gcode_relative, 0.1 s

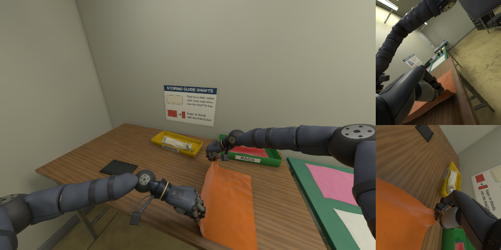R 681 -141 923, 21 -15 -97, 53 85 -1, 0, tips 15 47 121, 22 57 125, 5 56 124, -13 52 122, -28 54 110. L 386 -32 924, -6 -48 -88, 25 84 -47, 0, tips 10 -43 124, 20 -46 124, 4 -54 127, -13 -47 122, -28 -49 110. Base. Head 0 26. Camera 142 0 1399, 90 0 -44, 0 -100 0

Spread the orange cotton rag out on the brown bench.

T1 G91 G1 X2.7 Y7.1 Z-7.0 A-0.6 B0.5 C0.0 S0.0
T2 G91 G1 X2.7 Y6.9 Z-7.4 A-0.8 B-0.2 C0.0 S0.0
